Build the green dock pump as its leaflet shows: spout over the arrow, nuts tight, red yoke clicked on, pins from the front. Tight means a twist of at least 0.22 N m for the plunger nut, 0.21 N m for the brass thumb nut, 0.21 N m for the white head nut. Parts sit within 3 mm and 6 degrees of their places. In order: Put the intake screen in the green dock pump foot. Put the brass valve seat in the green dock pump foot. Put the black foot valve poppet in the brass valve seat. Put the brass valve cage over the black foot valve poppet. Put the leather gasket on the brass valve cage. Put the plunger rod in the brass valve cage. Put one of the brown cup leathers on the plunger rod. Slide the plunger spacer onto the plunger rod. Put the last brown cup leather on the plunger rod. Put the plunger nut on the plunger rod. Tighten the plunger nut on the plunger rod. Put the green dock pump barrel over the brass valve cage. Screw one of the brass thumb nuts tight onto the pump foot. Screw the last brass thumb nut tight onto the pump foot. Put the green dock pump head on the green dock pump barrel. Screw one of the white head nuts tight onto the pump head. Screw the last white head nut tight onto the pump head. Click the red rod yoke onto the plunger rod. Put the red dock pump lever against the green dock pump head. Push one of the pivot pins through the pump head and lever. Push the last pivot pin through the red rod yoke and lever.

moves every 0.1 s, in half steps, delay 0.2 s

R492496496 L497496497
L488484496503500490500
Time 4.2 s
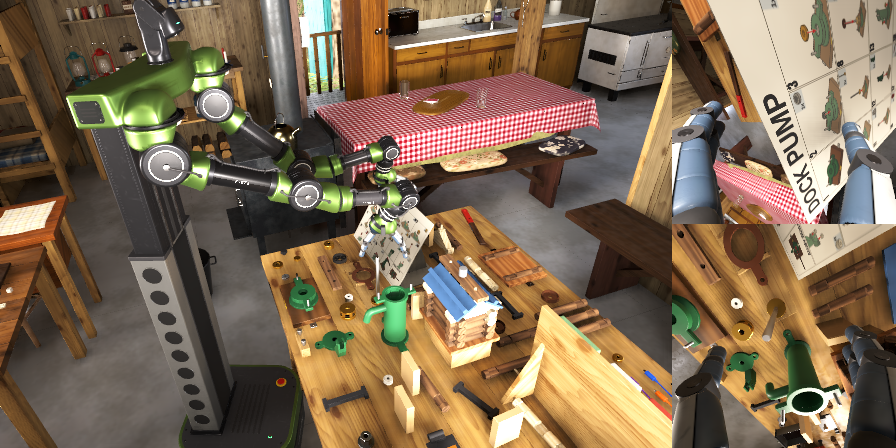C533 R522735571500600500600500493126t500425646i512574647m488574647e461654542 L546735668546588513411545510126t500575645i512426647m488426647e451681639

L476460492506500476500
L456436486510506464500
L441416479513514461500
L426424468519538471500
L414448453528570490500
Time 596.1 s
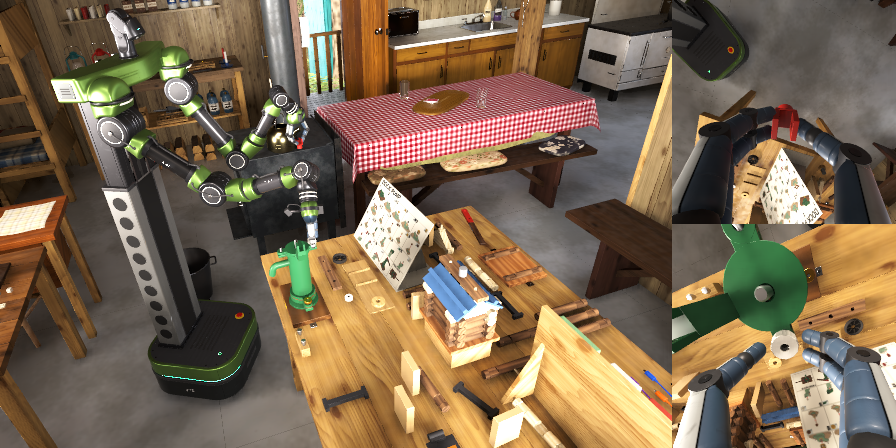C533 R462724584500600500495500600042t500470646i512529647m488529646e377688617 L442703754500600501581499559019t500518644i512483645m488483645e372713741

R484402480499492496500
R479414465499486498500
R470446454
R467476452501490502500
R472496464
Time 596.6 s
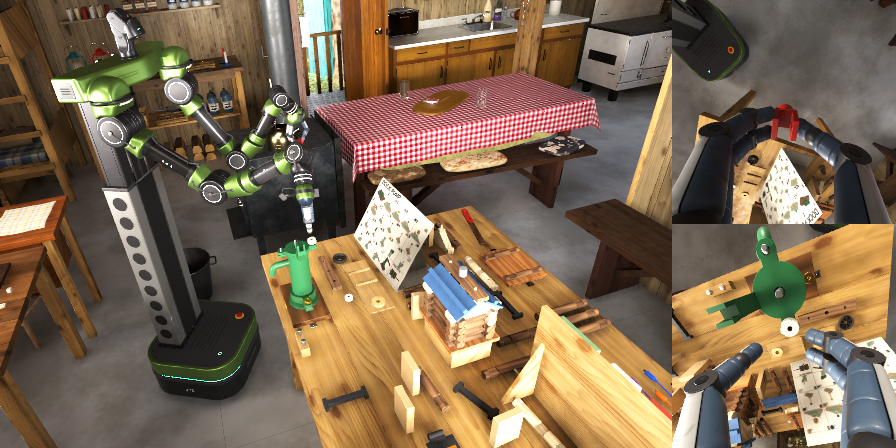C533 R460707581502600499490501600047t500467646i512532647m488532646e379686616 L442703754500600501581499559019t500518644i512483645m488483645e372713741

hold
hold
R496498500501500502500
hold
hold
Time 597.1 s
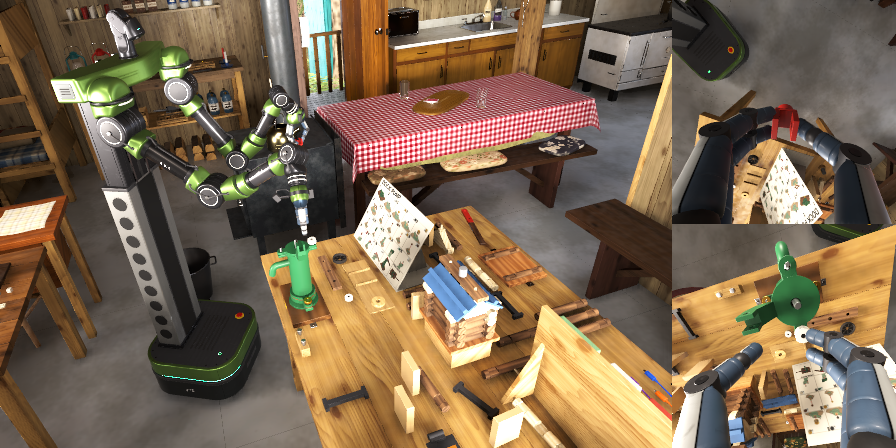C533 R456706575501600500487500599047t500467646i512532647m488532646e377687612 L442703754501600501581499559019t500518644i512483645m488483645e372713741

R497498499
hold
B501505495
B504513487
B507524476
B510533467
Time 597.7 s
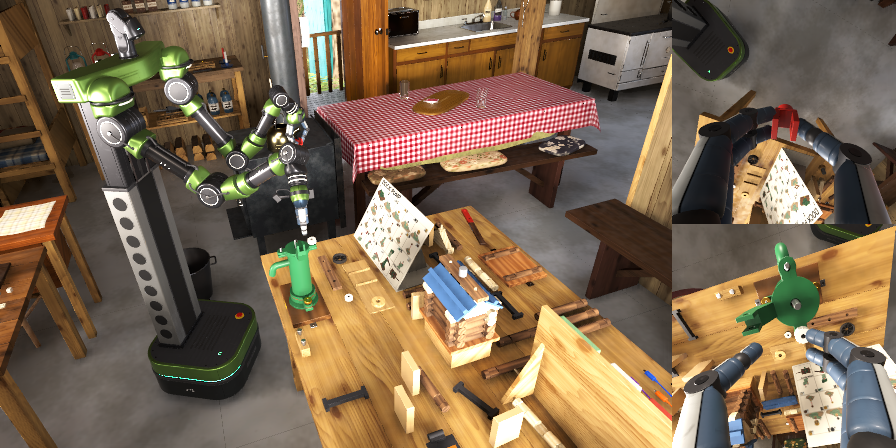C533 R456706575501600500488500599047t500467646i512532647m488532646e378686613 L443702753501600501581499559019t500518644i512483645m488483645e372713741

B512542458
B515550451
B518556444
B520561439
B521564435
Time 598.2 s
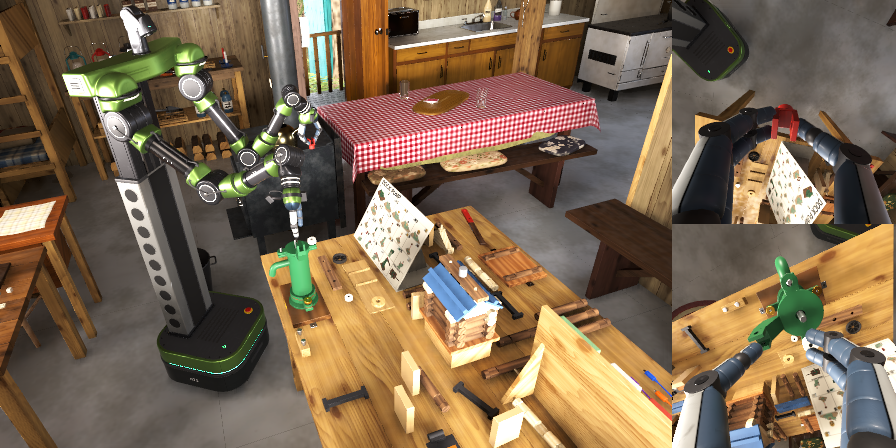C533 R450706572501600500500500600047t500467646i512532647m488532646e377686619 L459703751501600501588499548019t500518644i512483645m488483645e388713748

B522566433
B522567432
B522567433
B521565435
B520561438
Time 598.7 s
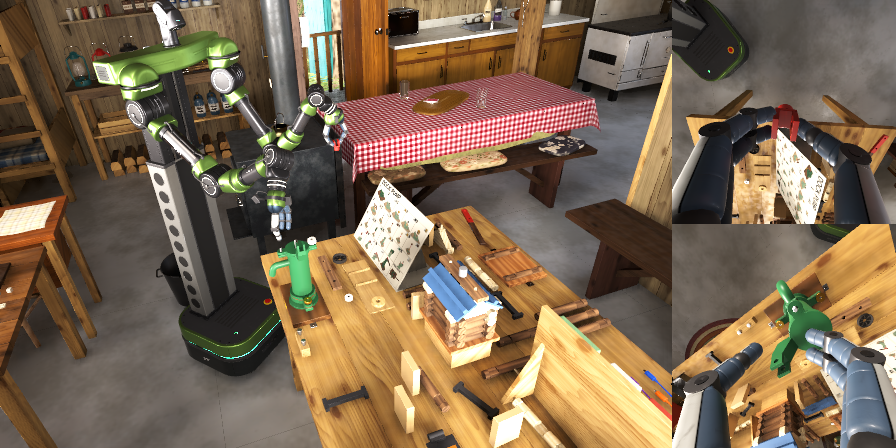C533 R436706569501600500526500597047t500467646i512532647m488532646e378686634 L491703739501600501597499524019t500518644i512483645m488483645e424713754

B518555444
B516549450
B513541458
R493500498 B509533466
B506524476
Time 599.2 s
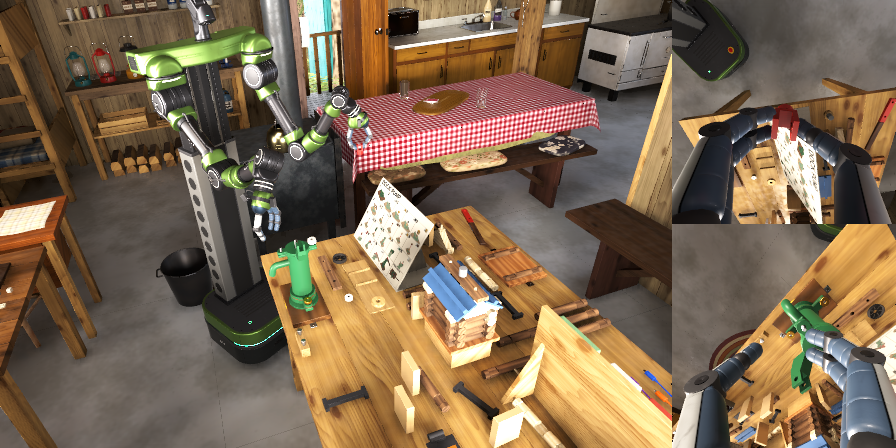C533 R427705569501600500544500590047t500467646i512532647m488532646e380686643 L513703726501600501600499505019t500518644i512483645m488483645e446713753

B504514486
B502506496
B503508502
B506517505
B511527506
